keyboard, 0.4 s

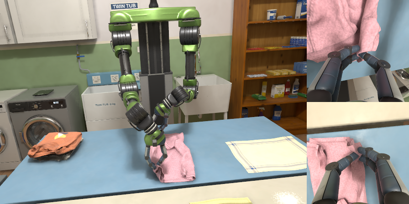R -21 545 809, -2 97 -24, -100 -4 -8, 0, tips 0 -7 144, 12 7 146, -12 8 146. L -6 531 1140, -28 96 -2, -95 -29 -12, 0, tips 0 8 145, 12 -4 146, -12 -3 146. Base. Camera 1458, -2 31 95, 100 6 0

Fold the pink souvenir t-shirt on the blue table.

R> d9 f19 w1 e1 j4 L> d14 f23 e1
